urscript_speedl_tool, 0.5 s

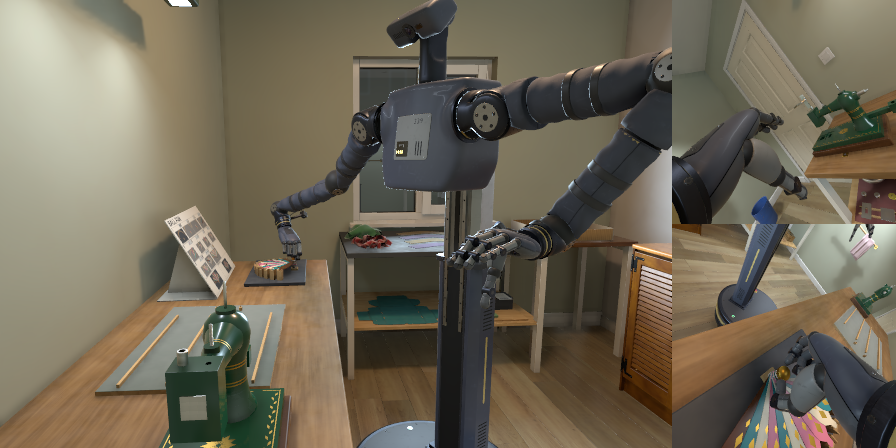R -170 407 1663, 0 100 0, 49 0 -87, 15, tips 18 25 107, 17 68 108, 6 44 74, -10 40 66, -21 39 59. L 222 207 685, -60 70 -39, 58 72 39, 96, tips 15 12 123, 21 -106 124, 4 -106 125, -13 -107 122, -28 -104 102. Base. Camera 459, 0 16 99, 100 1 0

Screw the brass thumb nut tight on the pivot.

speedl(in_tool([0.000, 0.000, 0.001, 0.00, 0.00, -0.01]), a=5) # right
rq_move(234) # right
set_thumb([-0.001, 0.010, 0.000]) # right
set_index([0.002, -0.010, 0.000]) # right
set_middle([0.000, 0.000, 0.000]) # right
set_ring([0.000, 0.000, 0.000]) # right
set_little([0.000, 0.000, 0.000]) # right
speedl(in_tool([0.000, 0.000, 0.000, 0.00, 0.00, 0.00]), a=5) # left
rq_move(0) # left
set_thumb([0.000, 0.000, 0.000]) # left
set_index([0.000, 0.000, 0.000]) # left
set_middle([0.000, 0.000, 0.000]) # left
set_ring([0.000, 0.000, 0.000]) # left
set_little([0.000, 0.000, 0.000]) # left
set_base([0.000, 0.000, 0.000])
